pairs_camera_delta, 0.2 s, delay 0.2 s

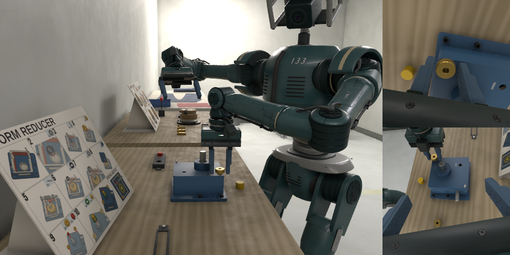R -31 -111 1126, 22 78 -59, -96 5 -28, 110. L 83 121 950, -1 98 20, -100 -1 1, 35. Base. Camera 392, 1 -98 -20

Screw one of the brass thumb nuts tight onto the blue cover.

R: position x=+0 y=+0 z=+0 | L: position x=+0 y=+0 z=+0 grip=-33 | base forward=+0 left=+0 turn_left=+0.0
